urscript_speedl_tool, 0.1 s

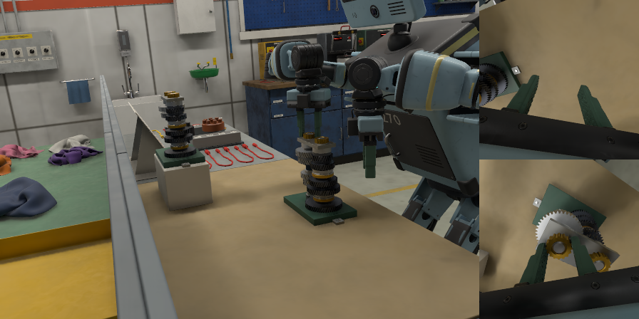R 177 255 1175, -1 100 0, 86 1 -51, 36. L 265 287 904, 0 100 0, -21 0 -98, 60. Base. Camera 475, -2 26 97, 100 8 0

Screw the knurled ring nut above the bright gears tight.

speedl(in_tool([0.000, 0.000, 0.000, 0.01, 0.02, 2.06]), a=5) # right
rq_move(200) # right
speedl(in_tool([0.000, 0.000, 0.000, 0.00, 0.00, 0.00]), a=5) # left
rq_move(117) # left
set_base([0.000, 0.000, 0.00])
